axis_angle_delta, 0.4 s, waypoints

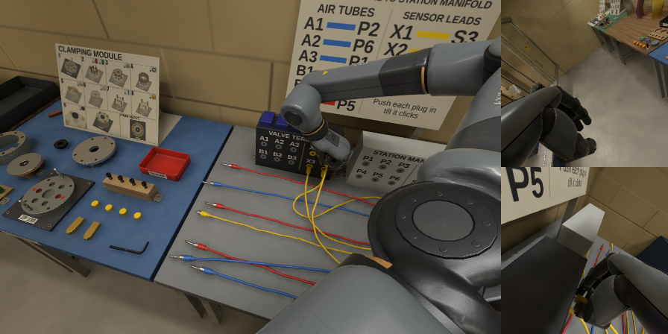R 372 -497 109, 10 -12 -99, -81 -58 -1, 8, tips 17 32 123, 24 58 124, 6 55 124, -13 40 59. L 246 524 510, 0 1 -100, -68 -73 -1, 22, tips 16 -28 124, 25 -66 124, 6 -66 124, -13 -40 66. Base. Head -35 48. Camera 115 -45 612, 55 -38 -74, -57 -82 0

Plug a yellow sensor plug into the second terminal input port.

right position: 0.8 -0.6 0.1; rotation: 0.76 0.54 -0.35 2.5; gripper: 0.0; thumb: 0.3 1.8 -0.7; index: -0.1 -1.0 -0.4; middle: 0.0 -0.8 -0.4; ring: 0.0 0.0 -0.1
left position: 0.0 0.0 0.0; rotation: -0.06 -0.08 -1.00 0.8; gripper: 2.2; thumb: 0.0 0.0 0.0; index: 0.0 0.0 0.0; middle: 0.0 0.0 0.0; ring: 0.0 0.0 -0.1
base: 0.0 0.0 0.0
head: 0.2 0.2
